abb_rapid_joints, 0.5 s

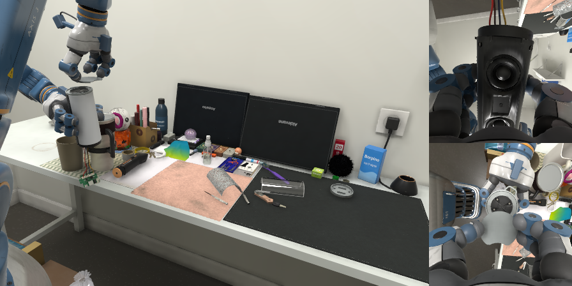R joints -34 26 -5 87 -1 66 23, 449 44 351, 4 30 -95, 99 10 7, 41, tips 0 -33 108, 15 25 108, -15 35 110. L joints 19 40 9 99 48 74 135, 460 74 233, -13 -96 -24, 99 -14 0, 51, tips 0 38 115, 22 -34 116, -8 -36 117. Torso joints 91. Camera -92 -522 473, 86 37 -36, 42 -91 5
T_ROB_R: MoveAbsJ [-33.6,25.9,-5.0,87.5,-1.5,66.2,23.2], vmax, fine, tool0;
T_ROB_R: g_MoveTo 40.6;
T_ROB_R: Set_thumb [0.0,-33.4,107.8];
T_ROB_R: Set_index [15.3,24.8,107.6];
T_ROB_R: Set_middle [-14.6,34.8,110.2];
T_ROB_L: MoveAbsJ [19.4,39.6,9.0,99.0,47.6,74.4,135.4], vmax, fine, tool0;
T_ROB_L: g_MoveTo 50.8;
T_ROB_L: Set_thumb [0.0,38.4,115.2];
T_ROB_L: Set_index [22.1,-33.8,116.4];
T_ROB_L: Set_middle [-8.2,-36.0,116.7];
Set_torso [91.0];

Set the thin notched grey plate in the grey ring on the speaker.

T_ROB_R: MoveAbsJ [-37.8,26.7,-5.2,90.4,-5.0,59.1,27.7], vmax, fine, tool0;
T_ROB_R: g_MoveTo 25.8;
T_ROB_R: Set_thumb [0.0,-27.1,105.4];
T_ROB_R: Set_middle [-13.7,24.8,106.3];
T_ROB_L: MoveAbsJ [19.3,39.5,9.0,99.0,47.6,74.4,135.5], vmax, fine, tool0;
T_ROB_L: g_MoveTo 35.8;
T_ROB_L: Set_thumb [0.0,10.5,102.4];
T_ROB_L: Set_index [20.3,-12.1,107.6];
T_ROB_L: Set_middle [-10.2,-11.0,106.7];
